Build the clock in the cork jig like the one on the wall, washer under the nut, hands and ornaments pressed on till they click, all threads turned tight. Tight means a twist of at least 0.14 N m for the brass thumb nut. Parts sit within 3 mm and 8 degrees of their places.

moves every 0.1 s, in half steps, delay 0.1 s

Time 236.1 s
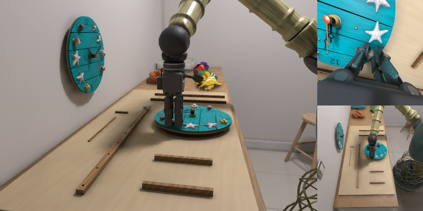C516 R507565433500600500480500402019e559445523

R500506500
R500510500
R500508500
R500512500
R500516500
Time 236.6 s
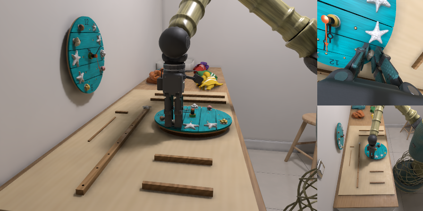C516 R507566433500600500480500402019e559445523

R500518500
R500520500
hold
hold
R500510500
R500502500500500500519
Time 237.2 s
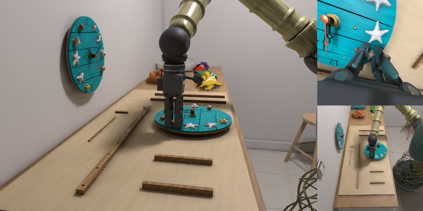C516 R507566433500600500480500402019e559445522

R502500501
hold
hold
R500496500
R500478500e504496507
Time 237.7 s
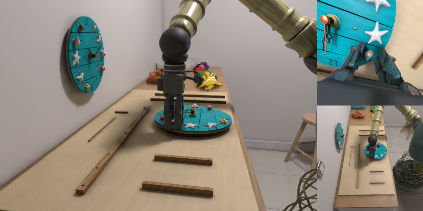C516 R507566433500600500480500402038e559444522

R500460500e511490511
R497456505e515490514
R491464516e513494520
R477476548500496500500e512502540
R463486577500494500503e511512561
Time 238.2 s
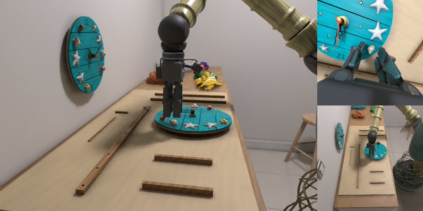C516 R506557436500600500481500402038e562442526

R456494596501494498500e510522571
R452500601500492500500e510526571
R452502603502492501500e512526570
R452502601502492501503e511528565
R454502602500490500500e512528561
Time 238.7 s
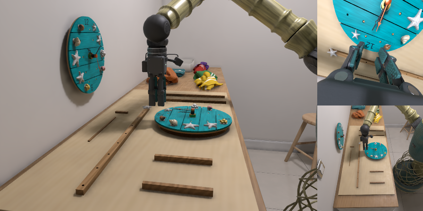C516 R493556462500600500487500401044e565448544

R452502603500490500500e514528557
R452504601502492501500e511530553
R454510595502494501500e508530546
R466526574502496501500e501528533
R479536546
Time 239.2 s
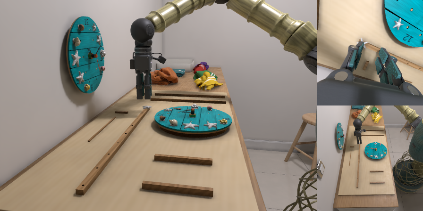C516 R480558489500600500495500400044e568456560

R490530520502498501500
R497516503
R501506498
R501502498499500502500
hold
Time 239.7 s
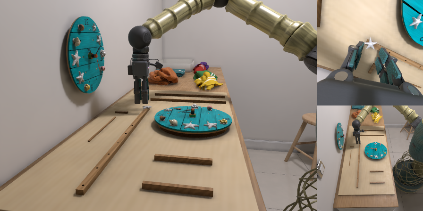C516 R478563494500600500496500400044e567460562

hold
hold
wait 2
R511506499
R521516499
R523524500
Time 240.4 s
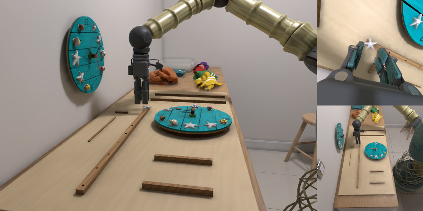C516 R479564493500600500496500400044e567460562

R519528499
R511522499
R504512499
hold
hold
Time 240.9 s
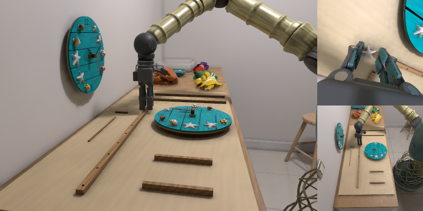C516 R483570493500600500496500400044e567460563

R500500500501500498471
Re499506504
hold
hold
R500502500
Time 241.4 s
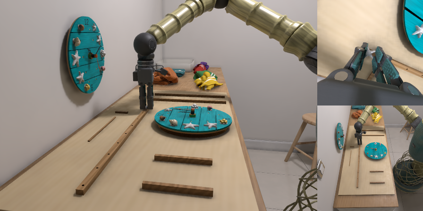C516 R483569493500600500496500400024e567461564

hold
hold
R500486500
R502468499499504502500
R516444494499518502500
R530434487500534500500e532458498
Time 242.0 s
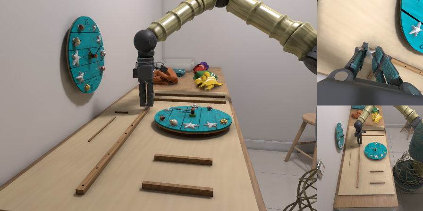C516 R484565493500600500493500400023e568460564

R547448479502554499500e535452493
R560472479501570498500e535446485
R564488476501578498500e535444476
R564494476501582498500e533444470
R567502475501580498500e532444465
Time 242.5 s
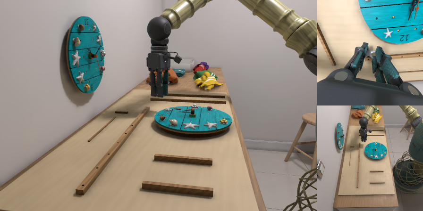C516 R498556488500600500439500421023e578446561

R564504476500574500500e530446465
R557514480500556500500
R542520484500536500500
R523520492501518498500
R507514496
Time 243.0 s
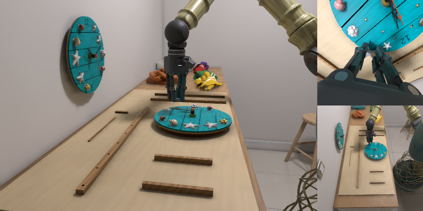C516 R512559483500600500408500461023e585434552

hold
hold
R500500500
R500500500
hold
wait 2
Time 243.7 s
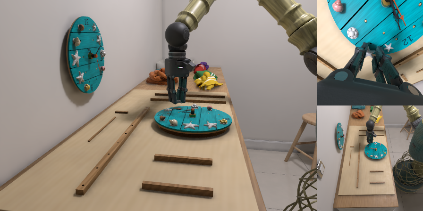C516 R512561483500600500407500462023e584434550

R506500487
R510502478e496498491
R511502476
R507502483
R503508490
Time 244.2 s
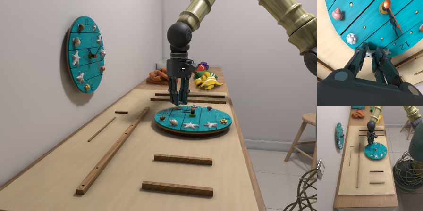C516 R514561479500600501407500462023e583433548

R501514496
R501516498
R500516500
R500512500
R500508500
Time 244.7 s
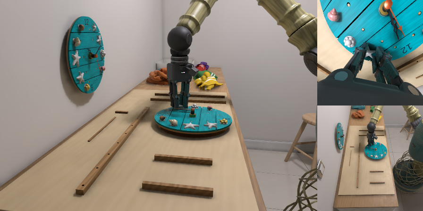C516 R514565478500600500407500462023e581434546

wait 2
R500500500
R500496500
R501496498
hold
R501504498
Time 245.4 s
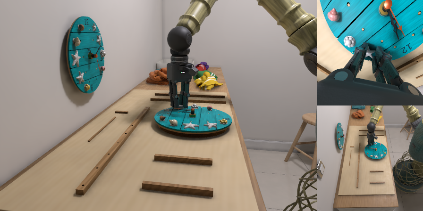C516 R514564478500600500407500462023e581433546

R501508498e495506505
Re497506505
R500502500
hold
hold
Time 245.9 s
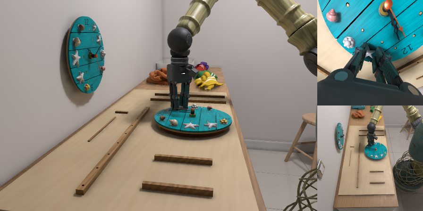C516 R514565478500600500408500462023e580434547

R500504500
R500508500
R500510500
R500514500
R500516500499500502500
R502520501
R502522501
R500524500
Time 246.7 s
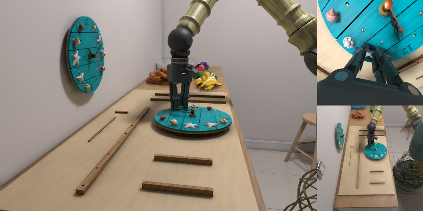C516 R514566478500600500408500462023e580434546

hold
R500524500
hold
hold
R500512500
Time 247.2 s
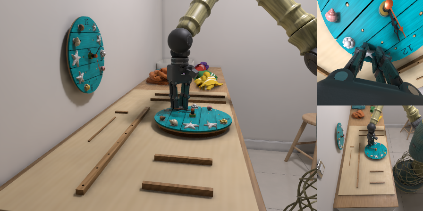C516 R514566478500600500408500462023e580434546

R502502501500500500521
R502500501
hold
hold
R498498499
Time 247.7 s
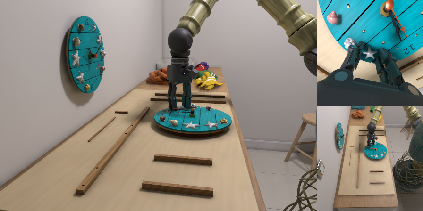C516 R515566478500600500408500462044e581434546

R498488499
R500478500e510496509
R501468498e515494512
R500458500500500500540e520490512
R501430498500500500540e535480516
